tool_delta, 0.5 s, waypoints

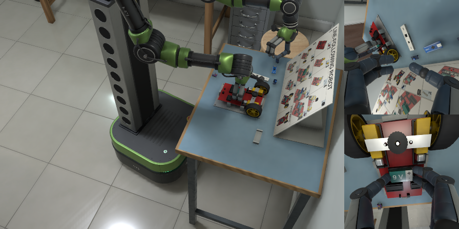R 227 1209 1019, -2 100 -2, -39 -2 -92, 43, tips 0 -30 145, 12 30 146, -12 31 146. L 383 1160 1163, -45 73 -51, 71 64 29, 27, tips 0 23 129, 12 -22 131, -12 -22 130. Base. Camera 2059, -4 80 60, 100 5 0

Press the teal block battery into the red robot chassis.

R499500499500500500486t500515496i500486497m500486497 L499501500500500500501t500500500i500499500m500500500 B500500500
